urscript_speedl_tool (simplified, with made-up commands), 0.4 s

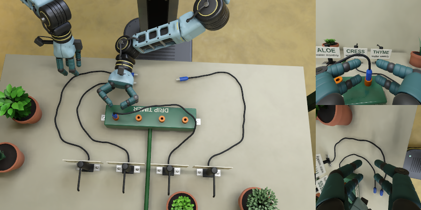R -289 940 409, -1 94 -34, 4 34 94, 26, tips 19 -21 131, 19 21 131, -19 21 131, -19 -20 131. L -135 940 260, -16 7 -98, -98 -8 16, 26, tips 18 21 109, 19 -21 109, -19 -21 109, -19 21 109. Camera 1058, 0 96 28, 100 0 0

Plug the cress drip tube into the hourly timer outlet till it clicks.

right: speedl(in_tool([-0.033, -0.002, 0.000, -0.03, 0.00, 0.00]), a=5)
right: rq_move(196)
right: set_thumb([0.000, 0.000, 0.000])
right: set_index([0.000, 0.000, 0.000])
right: set_middle([0.000, 0.000, 0.000])
right: set_ring([0.000, 0.000, 0.000])
left: speedl(in_tool([0.044, -0.045, -0.061, 0.55, -0.41, -0.73]), a=5)
left: rq_move(195)
left: set_thumb([0.000, 0.000, 0.000])
left: set_index([0.000, 0.000, 0.000])
left: set_middle([0.000, 0.000, 0.000])
left: set_ring([0.000, 0.000, 0.000])
